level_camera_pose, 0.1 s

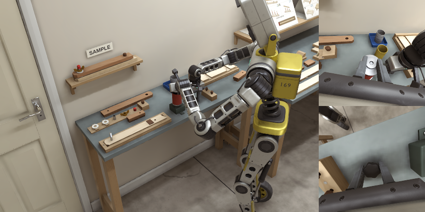R 147 1174 1666, 0 100 0, -87 0 -49, 38. L 35 1023 1592, -16 56 81, 98 -1 20, 25. Base. Camera 2030, -4 59 81, 100 6 0
R537794666500600500413500451038 L509756648484556581598499520025 B500500500

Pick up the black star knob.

R537793666500600500413500451000 L509756648484556581598499520000
